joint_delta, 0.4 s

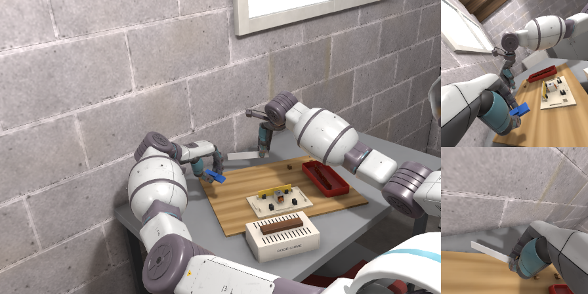R joints 85 18 -28 62 13 -80 55, 1025 -263 948, 13 16 -98, 80 -60 0, 0, tips 21 47 152, 29 65 154, 6 65 153. L joints 94 14 -46 48 100 -68 -64, 953 -17 973, 8 -39 -92, -19 90 -40, 15, tips 21 -40 152, 28 -76 154, 5 -76 155. Torso joints 443. Camera -62 527 1645, 78 -44 -45, -52 -85 -7

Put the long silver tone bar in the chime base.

R505499504501505489496500t502518493i501488494m501494497 L500501500502500500501485t504463484i501526489m501514494
